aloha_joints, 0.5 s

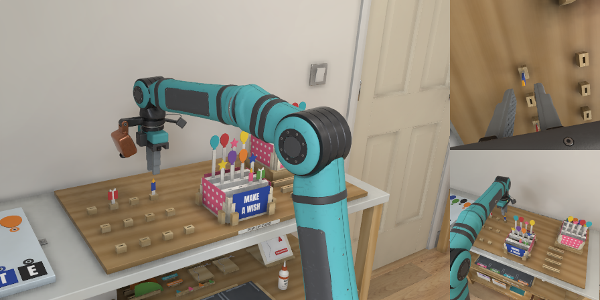R joints 14 9 87 0 84 -80, 734 -166 116, 0 0 -100, -92 40 0, 25. Base. Camera -136 785 654, 51 -78 -35, -83 -56 4
[0.243, 0.162, 1.520, 0.000, 1.459, -1.399, 0.23, 0.000, 0.000, 0.000]

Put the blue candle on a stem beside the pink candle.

[0.241, 0.168, 1.592, 0.003, 1.377, -1.399, 0.23, 0.000, 0.000, 0.000]
